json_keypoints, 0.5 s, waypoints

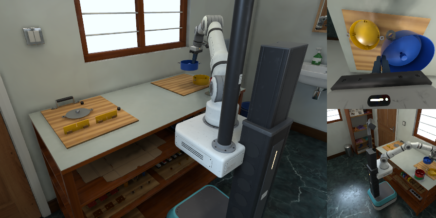R 656 -403 189, 16 4 -99, -24 97 0, 4. Base. Camera -453 713 541, 72 -54 -43, -60 -80 -1
{"arm": {"points": [636.1, -407.4, 307.7, 658.6, -414.4, 189.4, 653.0, -391.5, 189.4]}, "base": [0.0, 0.0, 0.000]}

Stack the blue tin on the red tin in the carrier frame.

{"arm": {"points": [511.4, -462.5, 395.0, 532.2, -453.8, 276.8, 517.1, -440.7, 276.8]}, "base": [0.1, 0.0, 0.000]}
